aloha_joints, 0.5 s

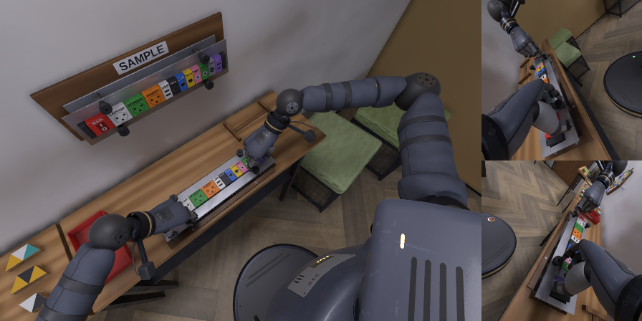R joints 98 48 -101 110 118 -55 -44, 445 -95 67, 0 0 -100, -10 100 0, 30, tips 15 17 124, 14 82 126, 6 44 74, -10 41 66, -22 39 60. L joints 81 73 -81 123 110 -61 -39, 395 203 64, 0 0 -100, -10 99 0, 29, tips 15 -18 124, 14 -81 125, 6 -43 74, -10 -40 66, -22 -39 59. Torso joints 546. Base. Camera 181 132 711, 41 -25 -88, -54 -84 -2
[1.407, 1.270, -1.410, 2.154, 1.924, -1.072, -0.687, 0.30, 0.015, -0.018, 0.124, 0.014, -0.081, 0.125, 0.006, -0.043, 0.074, -0.010, -0.040, 0.066, -0.022, -0.039, 0.059, 1.710, 0.841, -1.757, 1.915, 2.066, -0.954, -0.768, 0.32, 0.015, 0.017, 0.124, 0.014, 0.082, 0.126, 0.006, 0.044, 0.074, -0.010, 0.041, 0.066, -0.022, 0.039, 0.060, 0.546, 0.000, 0.000, 0.000]

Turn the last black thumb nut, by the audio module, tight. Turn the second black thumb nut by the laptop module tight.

[1.391, 1.321, -1.394, 2.108, 1.974, -1.110, -0.789, 0.26, 0.015, -0.018, 0.124, 0.016, -0.073, 0.125, 0.006, -0.043, 0.074, -0.010, -0.040, 0.066, -0.021, -0.039, 0.060, 1.696, 0.919, -1.745, 1.933, 2.073, -0.991, -0.820, 0.26, 0.015, 0.017, 0.124, 0.016, 0.072, 0.125, 0.006, 0.044, 0.074, -0.010, 0.041, 0.065, -0.022, 0.040, 0.059, 0.545, 0.000, 0.000, 0.000]
